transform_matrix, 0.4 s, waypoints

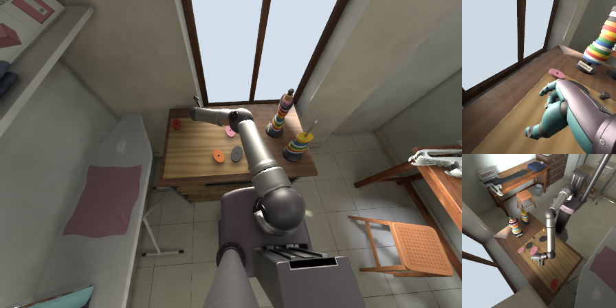R 740 220 875, 41 11 -91, 27 -96 0, 52, tips 15 1 125, 15 92 126, 6 44 75, -10 41 66, -21 39 59. Base. Camera 8 151 1712, 46 -3 -89, -7 -100 0
matrix: 0.873 0.272 0.405 0.740 0.248 -0.962 0.112 0.220 0.420 0.003 -0.907 0.875; gripper: 0.052; thumb: 0.015 0.001 0.125; index: 0.015 0.092 0.126; middle: 0.006 0.044 0.075; ring: -0.010 0.041 0.066; little: -0.021 0.039 0.059
base: 0.000 0.000 0.000

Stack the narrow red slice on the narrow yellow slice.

matrix: 0.872 0.284 0.398 0.740 0.258 -0.959 0.118 0.218 0.415 0.000 -0.910 0.875; thumb: 0.015 0.000 0.124; index: 0.015 0.093 0.126; middle: 0.006 0.044 0.074
base: 0.000 0.011 0.000
